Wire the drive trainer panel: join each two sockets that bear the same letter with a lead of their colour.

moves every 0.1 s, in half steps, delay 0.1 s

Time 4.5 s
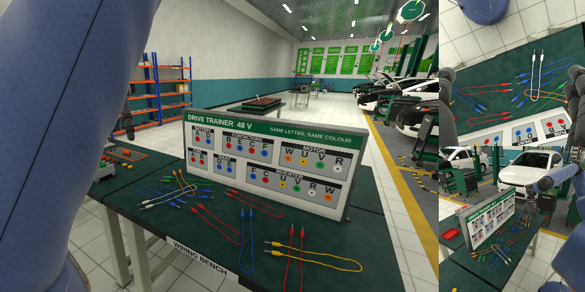C521 R417549421500600500444500583152t500408677i515590678m485590678e477458324

R498498500
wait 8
R496500499t500501500i500499500m500499500
Rt500509500i500491500m500491500
R496502499t500512500i500488500m500488500
Rt500511499i500489499m500489499
R498500500t500508499i500490499m500490499
Rt500506500i500489500m500489500
Rt500506500i500488500m500488500
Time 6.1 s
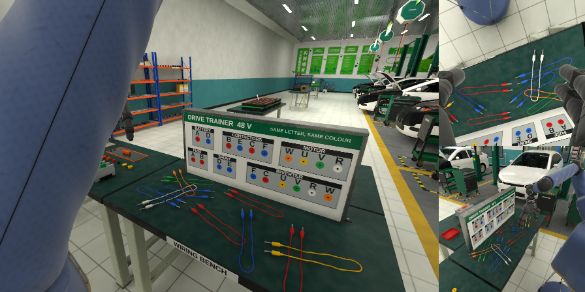C521 R417550421500600500444500583127t500424676i515573678m485573678e477458324

Rt500506500i500488500m500488500
Rt500507500i500488500m500488500
R496498499t500508500i500488500m500488500
R494498499t500509500i500488500m500488500
Rt500509500i500488497m500488497
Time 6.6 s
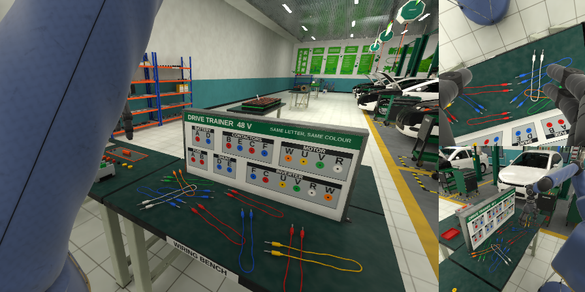C521 R417550421500600500444500583097t500434677i515554678m485554678e477458324

R496498499t500509500i500488491m500488491
Rt500510500i500487484m500487484
Rt500510500i500488486m500488486
Rt500511494i500489491m500489491 B500502500
Rt500512488i500490497m500490497 B500509500
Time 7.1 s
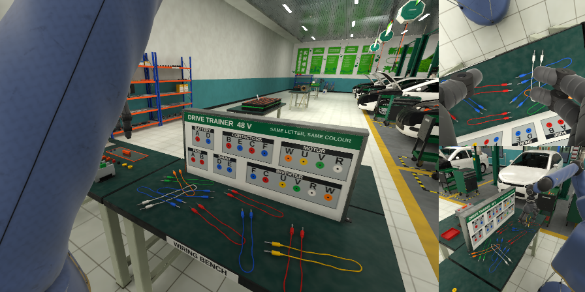C521 R416550421500600500444500583064t500448677i515535663m485535663e477458324

Rt500512484i500494499m500494499 B500521500
Rt500512488i500495500m500495500 B500533500
Rt500509493i500496500m500496500 B500544499
Rt500507498 B500554499
Rt500505500 B500559499
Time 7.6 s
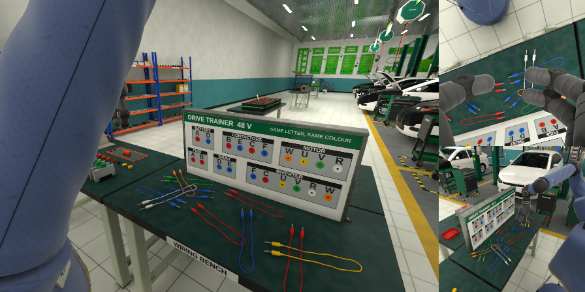C521 R407550435500600500444500583033t500469658i515524660m485524660e465459341

Rt500505500 B500562500
B500562500
Rt500501500 B500559500
Rt500502499i500498499m500498499 B500553499
Rt500501500i500500501m500500501 B500545499
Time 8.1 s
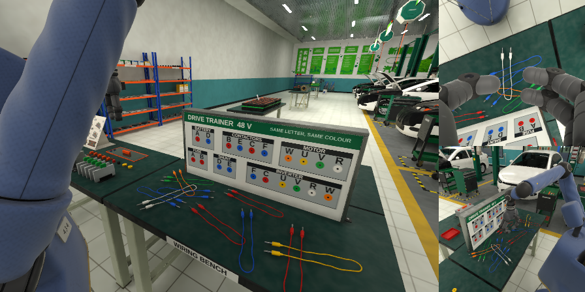C521 R389550462500600500444500583026t500474658i515523660m485523660e448458367

Rt500502500i500498500m500498500 B500533500
Ri500501500m500501500 B500521500
hold
Ri500501500m500501500
hold
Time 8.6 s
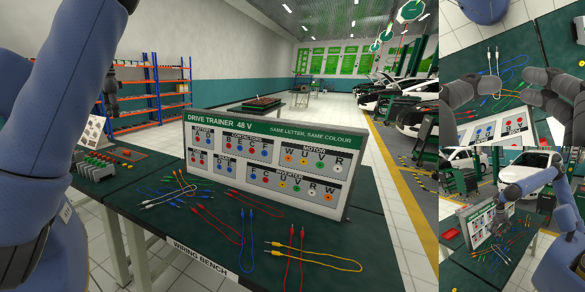C521 R382550473500600500444500583024t500476658i515522660m485522660e443458374

hold
hold
hold
hold
hold
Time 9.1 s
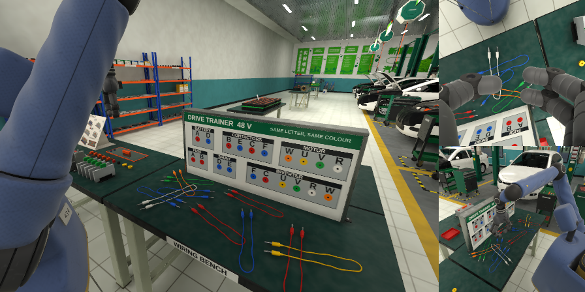C521 R382550472500600500444500583024t500476658i515522660m485522660e443458375

hold
R498490500e502494500
R496478499e502480502
R496466499e502466502
R496456499e500460500
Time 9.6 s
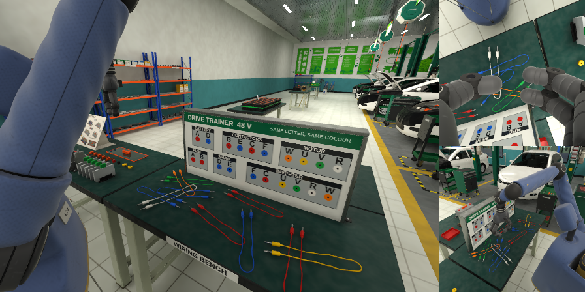C521 R383547472500600500444500583024t500476658i515522660m485522660e443456375

R498446500e494456497
R498450500e496458497
R498458500e500462502
R498460500e502462502
R496458501e502460502
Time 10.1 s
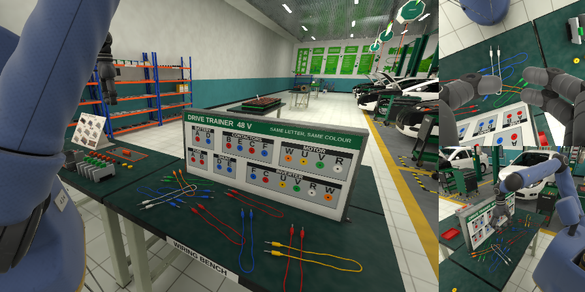C521 R383534472500600500444500583024t500476658i515522660m485522660e442443374

R496458499e502460502
R496458499e502460502
R498460500e502460502
R498458500e502460502
R496458499e502460502
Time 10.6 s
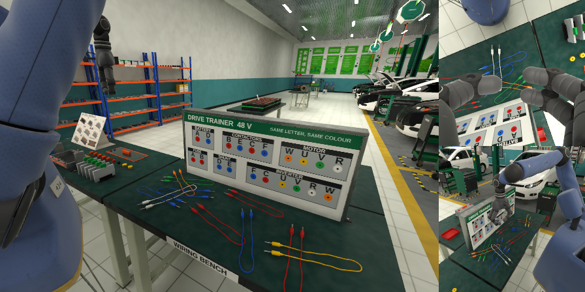C521 R383523472500600500444500583024t500476658i515522660m485522660e442431374

R496458499e502460500
R498458500e502460502
R498464500e505462505
R496478499e509472506
hold
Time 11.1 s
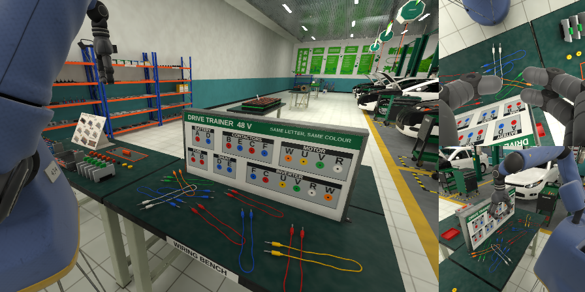C521 R383513472500600500444500583024t500476658i515522660m485522660e442423374

hold
hold
hold
hold
R501504494
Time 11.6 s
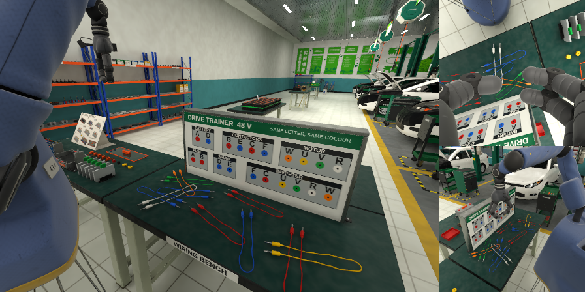C521 R382512472500600500444500583024t500476658i515522660m485522660e443421375

R510516490
R522534480
R536550472500498500500
R552566465500490500500
R563580461500484498500e577528483
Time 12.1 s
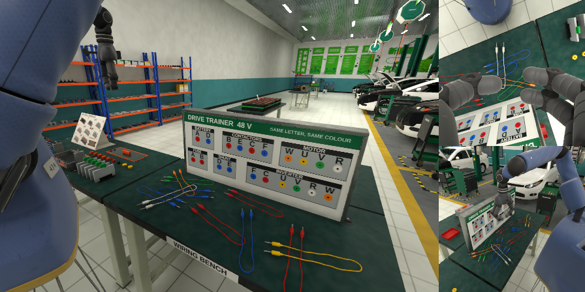C521 R391524466500600500441500581024t500476658i515522660m485522660e456426373

R570588463502474498500e574528476
R574590468502464498500
R579592473503458496500
R582590479503454496500
R580588485505452497500e557530479
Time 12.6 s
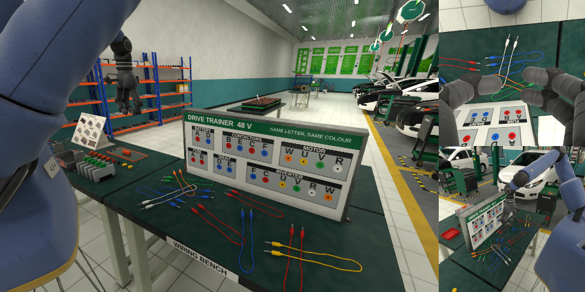C521 R410546459501600502420500561024t500476658i515522660m485522660e472433368

R584588490505450497500
R585586492505452497500
R586586497505452497500e558542485
R587584503505452497500e554544486
R588582507507452497500e556548487
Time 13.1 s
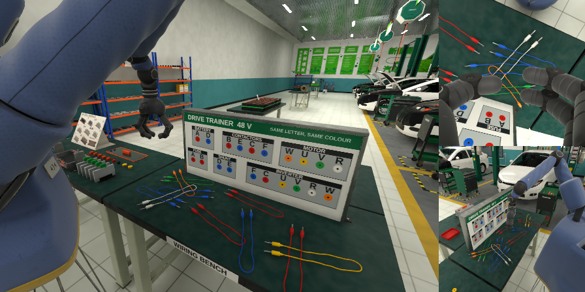C521 R435571457501600507402500518024t500476658i515522660m485522660e488443364

R590582510506450499500e558552487
R589580512506450499500e555552488
R591580516506452499500e550556494
R592578520506452499500e548558495
R591578522506452499500e543558500
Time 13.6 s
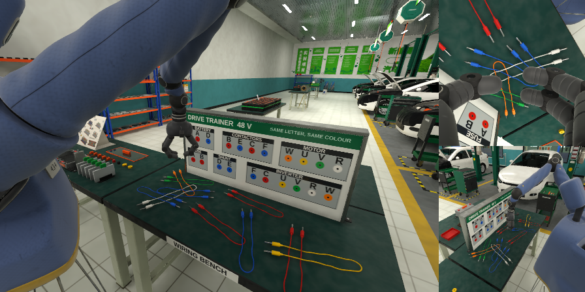C521 R460594460496599510404499472024t500476658i515522660m485522660e502457361

R591576526506452499500e538556505
R592576528504452501500e535558511
R594576531504452501500e531558518
R591576534506452501500e523556527
R591576536506454501500e518556534
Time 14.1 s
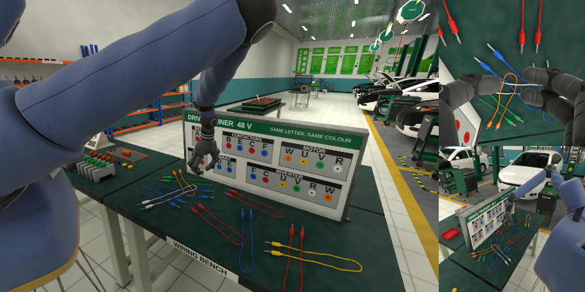C521 R488618468488599510430499428024t500476658i515522660m485522660e513475365

R590576538504462501500e514560543
R590576540504468501500e522580541
R584574539502478498500e528594534
R574574537502488498500e533610527
R559568532e533612517
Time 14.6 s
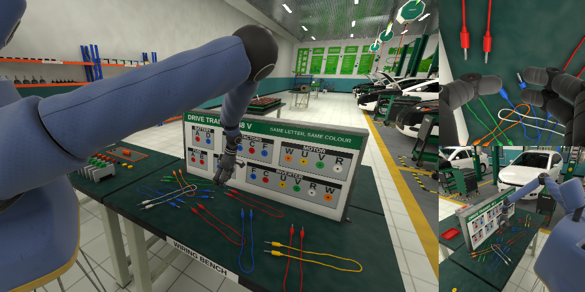C521 R510638477484598508451499413024t500476658i515522660m485522660e517490373

R544560525e523594517
R523540517e514568513
R508522510e509546508
R500512502e506528503
hold
